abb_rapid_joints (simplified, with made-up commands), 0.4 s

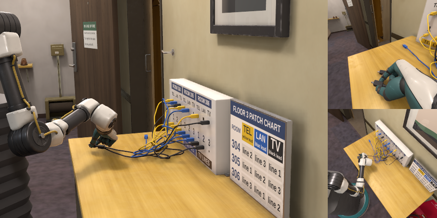R joints -6 17 109 49 -60 14, 425 -172 33, 0 65 -76, 100 0 0, 2, tips 16 35 124, 16 59 125, 7 44 67, -9 40 59, -21 40 53. Torso joints 444. Base. Camera -887 -1275 496, 84 50 -19, 51 -86 -2
MoveAbsJ [-5.9,16.7,109.1,49.1,-59.6,13.9], v10, fine, tool0;
g_MoveTo 1.7;
Set_thumb [16.4,34.7,124.3];
Set_index [15.7,58.9,125.3];
Set_middle [6.5,43.9,66.6];
Set_ring [-9.5,39.8,58.9];
Set_little [-20.7,40.4,53.3];
Set_torso [443.8];
Set_base [0.0,0.0,0.0];

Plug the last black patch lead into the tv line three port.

MoveAbsJ [-6.2,19.2,111.9,49.9,-60.6,16.9], v50, fine, tool0;
g_MoveTo 0.0;
Set_thumb [16.6,47.1,120.2];
Set_index [18.0,46.7,121.2];
Set_middle [6.6,45.0,63.2];
Set_ring [-10.5,41.0,57.1];
Set_little [-20.9,41.5,50.9];
Set_base [-0.1,-0.1,0.0];
